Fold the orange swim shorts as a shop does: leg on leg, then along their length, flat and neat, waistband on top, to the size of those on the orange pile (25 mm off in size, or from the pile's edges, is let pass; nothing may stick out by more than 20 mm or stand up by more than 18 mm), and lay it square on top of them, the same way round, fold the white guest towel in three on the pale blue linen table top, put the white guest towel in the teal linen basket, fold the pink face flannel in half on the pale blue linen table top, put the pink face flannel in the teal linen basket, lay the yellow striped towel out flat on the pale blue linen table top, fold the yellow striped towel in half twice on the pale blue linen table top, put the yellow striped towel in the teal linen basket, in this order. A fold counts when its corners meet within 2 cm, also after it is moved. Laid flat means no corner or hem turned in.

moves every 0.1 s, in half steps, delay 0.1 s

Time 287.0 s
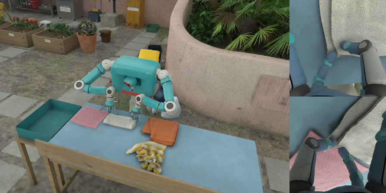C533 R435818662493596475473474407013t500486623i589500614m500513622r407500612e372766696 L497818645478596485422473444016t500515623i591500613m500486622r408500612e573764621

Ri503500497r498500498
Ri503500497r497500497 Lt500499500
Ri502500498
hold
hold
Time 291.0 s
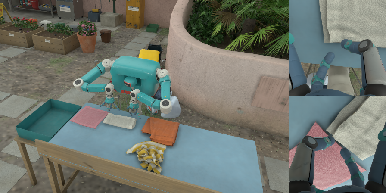C533 R437807660498600494475494403019t500484623i593500611m500516623r406500611e373757688 L493807645495600496423493436020t500517623i596500609m500483623r407500612e562756616

R497508462506494500500 L479510465504488498500
R499510464506496500500 L479510465504488496500
R497512464504496500500 L479510469504488496500
R497510466504494500500 L481510471502490496500
R497510468504496500500 L483510473502492498500
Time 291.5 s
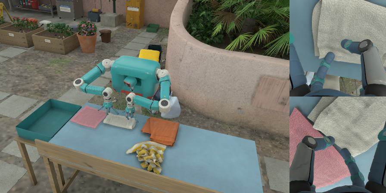C533 R435809648499600498480498402019t500484623i593500611m500516623r406500611e374755686 L486809635498600500431499428020t500517623i596500609m500483623r407500612e559756617

R497512470504498500500 L485512470502494498500
R497514470502498500500 L485514470500496498500
R497516470502498498500 L485516472500496500500
R497518474502498500500 L487518478500496500500
R499518480502498500500 L491518482500496498500
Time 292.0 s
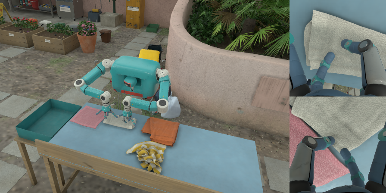C533 R433813639500600501483501402019t500484623i593500611m500516623r406500611e376755683 L481813626501600501435501424020t500517623i596500609m500483623r407500612e555756617

R502516488 L496516490500496498500
R502516496 L500516496
R504516502500498500500 L502518502
R504516504 L502516502
R504514502 L502514502
